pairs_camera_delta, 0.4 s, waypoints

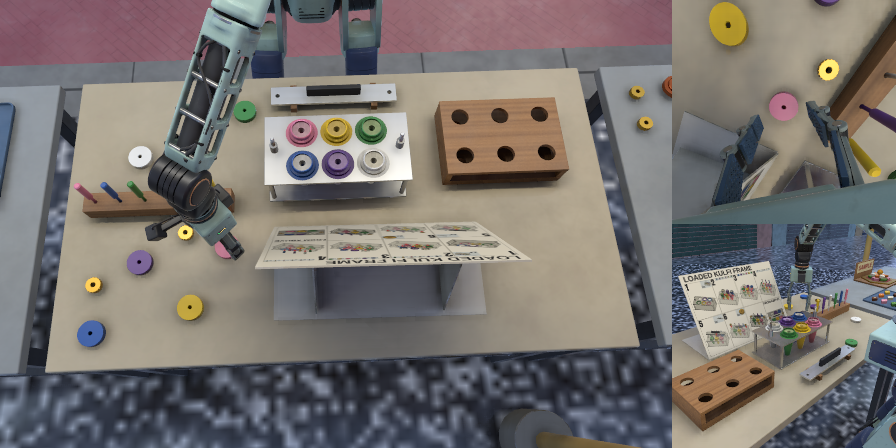R -221 27 1000, 0 32 95, -71 -67 22, 69. Base. Camera 1022, 1 -32 -95

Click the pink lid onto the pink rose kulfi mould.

position x=-1 y=+14 z=+38 rotation rx=-0.3 ry=+0.0 rz=+0.0 | base forward=+0 left=+0 turn_left=+0.0
